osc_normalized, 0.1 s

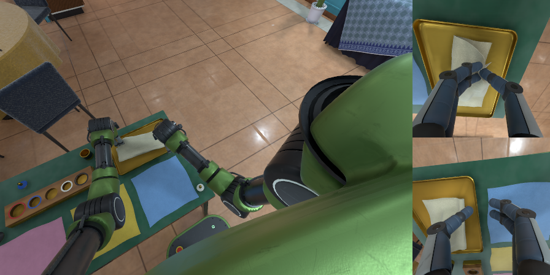R 542 -101 101, 0 0 -100, -100 2 0, 28, tips 0 -23 145, 12 22 147, -12 22 146. L 706 98 80, 0 0 -100, 100 -1 0, 0, tips 0 5 145, 12 -6 146, -12 -6 147. Base. Head -32 60. Camera 91 -36 902, 42 -27 -87, -53 -85 0

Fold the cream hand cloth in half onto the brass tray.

[0.000, 0.000, 0.000, 0.000, 0.000, 0.000, 0.55, 0.000, 0.000, 0.000, 0.000, 0.000, 0.000, 0.000, 0.000, 0.000, -0.048, 0.017, 0.032, 0.000, 0.000, 0.000, 1.00, 0.000, 0.000, 0.000, 0.000, 0.000, 0.000, 0.000, 0.000, 0.000, 0.000, 0.000, 0.000, 0.000, 0.000]
